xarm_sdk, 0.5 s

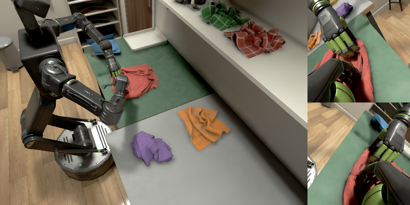R 343 -108 824, -1 1 -100, 8 100 1, 56, tips 15 11 125, 21 82 125, 4 82 126, -12 82 122, -28 84 109. L 363 48 822, -1 -1 -100, -9 100 -1, 55, tips 15 -12 124, 21 -82 125, 4 -82 126, -13 -82 122, -28 -84 110. Base. Camera 151 -1047 1803, 28 59 -76, 90 -43 0
right.set_servo_cartesian([342.6, -108.5, 823.7, 179.2, -0.5, 175.4])
right.set_gripper_position(500)
right.move_thumb(15.0, 10.8, 124.8)
right.move_index(20.8, 82.2, 125.2)
right.move_middle(4.0, 82.5, 125.6)
right.move_ring(-12.4, 82.4, 122.0)
right.move_little(-27.8, 84.4, 109.2)
left.set_servo_cartesian([362.9, 47.8, 822.1, -179.5, -0.4, -174.8])
left.set_gripper_position(487)
left.move_thumb(15.1, -11.6, 124.5)
left.move_index(20.9, -81.7, 125.1)
left.move_middle(4.3, -81.5, 125.6)
left.move_ring(-12.6, -82.3, 121.6)
left.move_little(-27.9, -84.5, 109.6)
base.move(0.0, 0.0, 0.0)

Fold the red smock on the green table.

right.set_servo_cartesian([340.0, -106.8, 815.6, 179.2, -0.6, 175.7])
right.set_gripper_position(475)
right.move_thumb(14.8, 14.1, 124.3)
right.move_index(21.2, 79.5, 125.6)
right.move_middle(4.0, 79.9, 125.5)
right.move_ring(-12.4, 79.9, 122.0)
right.move_little(-27.8, 82.0, 109.2)
left.set_servo_cartesian([362.5, 47.0, 814.8, -179.4, -0.3, -174.9])
left.set_gripper_position(469)
left.move_thumb(15.0, -14.5, 124.5)
left.move_index(20.9, -79.1, 126.0)
left.move_middle(4.2, -79.8, 125.2)
left.move_ring(-12.6, -79.9, 121.6)
left.move_little(-27.9, -82.5, 109.6)
base.move(-0.2, -0.1, 0.0)
